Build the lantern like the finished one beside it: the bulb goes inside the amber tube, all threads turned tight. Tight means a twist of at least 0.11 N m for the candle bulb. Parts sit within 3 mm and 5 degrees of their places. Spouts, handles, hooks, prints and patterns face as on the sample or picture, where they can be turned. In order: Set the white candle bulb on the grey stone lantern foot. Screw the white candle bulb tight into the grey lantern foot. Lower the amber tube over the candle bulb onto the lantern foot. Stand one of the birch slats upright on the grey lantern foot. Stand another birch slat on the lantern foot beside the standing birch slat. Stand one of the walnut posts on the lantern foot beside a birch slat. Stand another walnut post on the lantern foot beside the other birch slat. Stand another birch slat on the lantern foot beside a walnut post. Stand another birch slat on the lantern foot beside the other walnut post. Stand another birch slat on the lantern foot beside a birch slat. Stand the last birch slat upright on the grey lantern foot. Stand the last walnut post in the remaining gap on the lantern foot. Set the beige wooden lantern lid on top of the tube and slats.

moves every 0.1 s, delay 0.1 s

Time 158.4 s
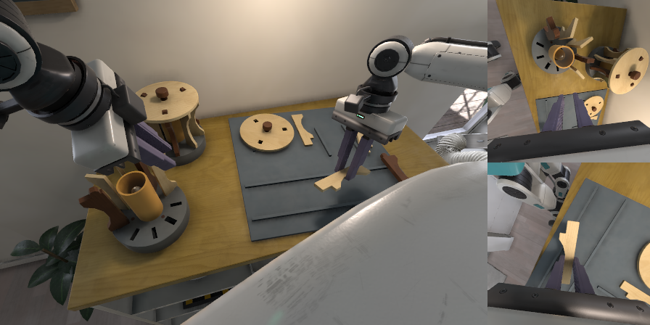C551 R557612328497597477455519587021e616537295 L463578312520590540471467590023e391514238 E468550

R480493496495517497500 L512492491512514501500
R480493497495518496500 L511492491513514502500e491498487
R480493497495518495500 L511492491513513503500
R480493497495517495500 L511491491513512503500
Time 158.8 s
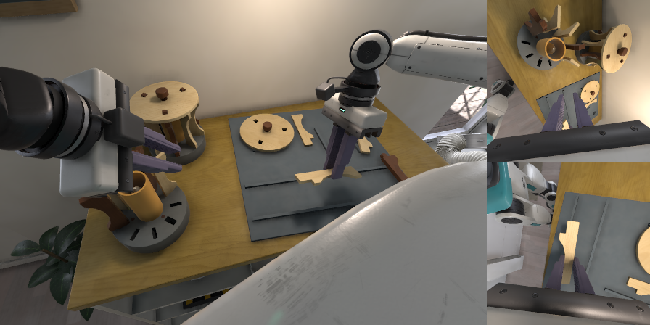C551 R548609326496596471481528594021e611538302 L468575308527581552491449585023e387514232 E468550

R480493497495517495500 L511492491513512503500
R480493497495517495500 L510493492512510503500
R480493496495517495500 L508494493510508503500
R480493496495517494500 L505496496506506502500
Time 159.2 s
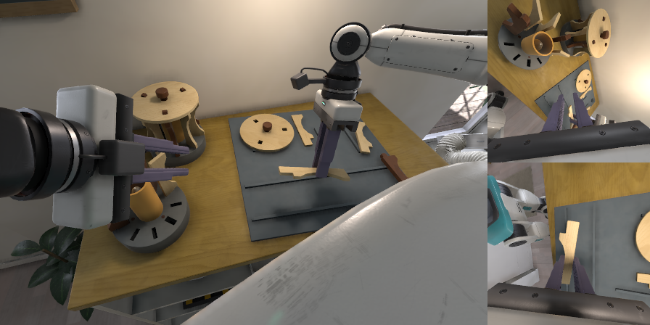C551 R539606325495593464508536593021e605538309 L472571305532572561506434575023e384515229 E468550

R480493497495517494500 L503498498503503501500
R480493497495517494500 L501499499502501501500
R480493497494517494500e485497513
R480493497494516493500 L500500500
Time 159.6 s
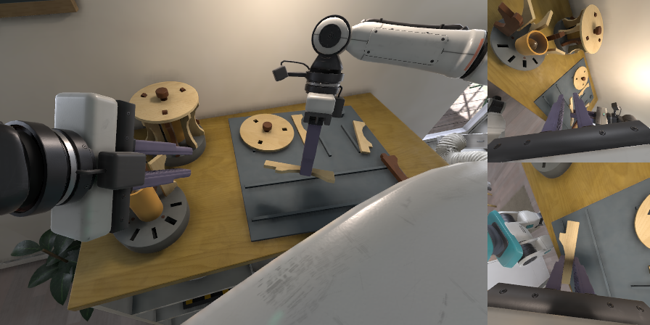C551 R530603323494591458535541584021e599538315 L473571304533570563509431572023e384515228 E468550

R480493497495516493500
R480493496495516492500
R480493496495516492500
R479493497494516492500
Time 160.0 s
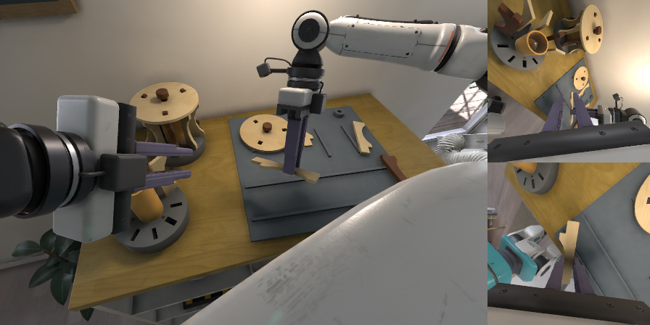C551 R521600322494588452559542569021e592538320 L473571304533571563509431572023e384516228 E468550

R480493497494516492500
R480493497495516492500
R480493496495515491500e483495509 Le500500499
R480493497494515491500
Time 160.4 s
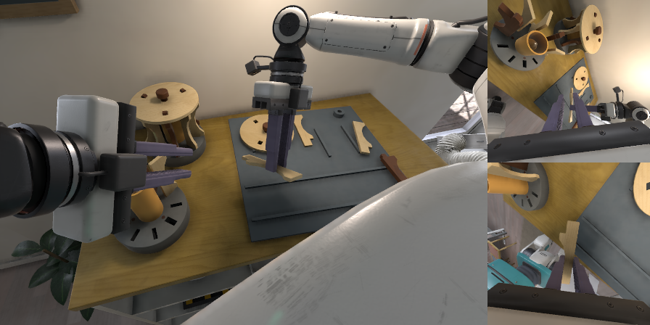C551 R512597320493584446579537549021e584537324 L473571304533571563509431572023e384515228 E468550

R480493497494515491500
R480493497495515491500
R480493497495515490500
R480493497494515490500
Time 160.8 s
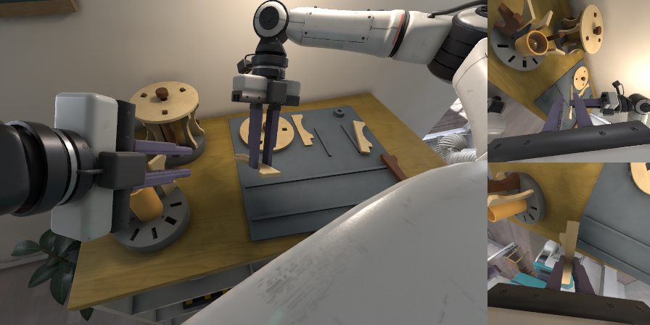C551 R503593319492580441593528526021e576536327 L473571304533571563509431572023e384515228 E468550

R480493496494514490500
R480492496494514489500
R480492497494514489500
R480493497495514489500
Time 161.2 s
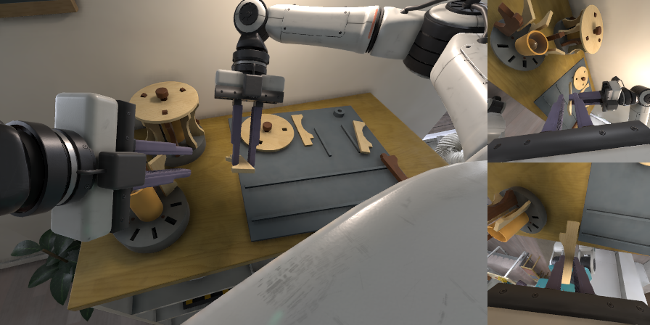C551 R494590318492575435599513503021e567535330 L473571304533571563509431572023e384515228 E468550

R480493497495514489500e480494504
R480493497494513489500
R481493497494513489500
R483494497495512489500
